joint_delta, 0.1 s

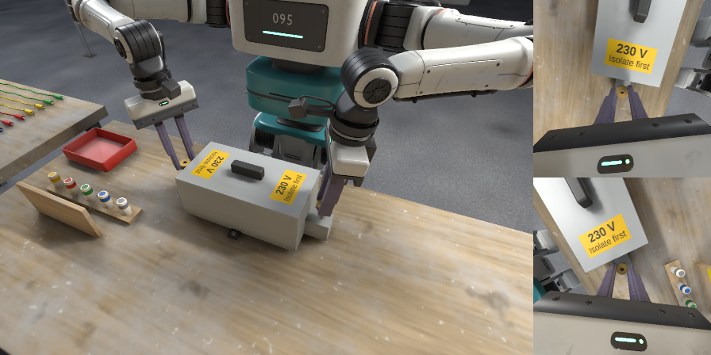R joints 100 39 -97 108 -80 81 -170, 429 -117 91, 0 12 -99, 85 -53 -7, 26. L joints 104 56 -100 114 -79 82 170, 416 214 92, 1 -11 -99, -92 -38 4, 26. Torso joints 341. Base. Camera 807 294 521, -65 -34 -68, -45 89 -2

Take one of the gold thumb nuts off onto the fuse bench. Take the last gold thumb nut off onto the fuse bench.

R524560503570501513606494 L513556514536519537390494 B500500500
